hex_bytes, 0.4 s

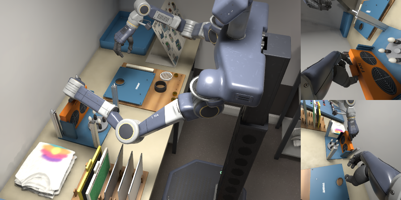R -127 972 1263, 0 100 0, -85 0 -53, 27, tips 15 25 125, 24 67 125, 6 68 125, -10 40 66, -22 39 60. L -366 1067 1056, -52 84 17, -31 0 -95, 24, tips 18 -20 124, 18 -72 125, 6 -45 63, -10 -43 56, -22 -42 51. Base. Camera 2055, 0 72 69, 100 0 0

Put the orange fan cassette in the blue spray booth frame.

800800800800800800B7680080080080080080080080080080080080080080080081C80C80C800800800FFF7F68C68417F7750848800800800800800800800800800800800800
